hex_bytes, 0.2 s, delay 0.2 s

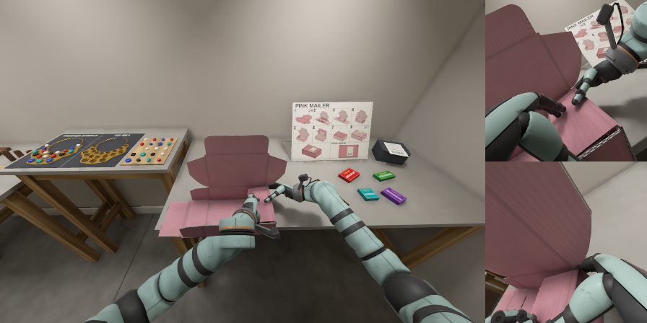R 76 474 398, -94 19 -27, -18 39 90, 81, tips 12 -10 103, 18 91 104, 3 90 105. L 53 471 312, 33 91 25, 5 25 -97, 81, tips 11 9 103, 18 -89 104, 4 -91 105. Base. Camera 543, 0 62 78, 100 0 0

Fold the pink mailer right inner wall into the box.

7B77BF6B87BD7A77BC0108008008008008008008008008007FB82E82E7E181986C0158008008008008008007FB814800800800800
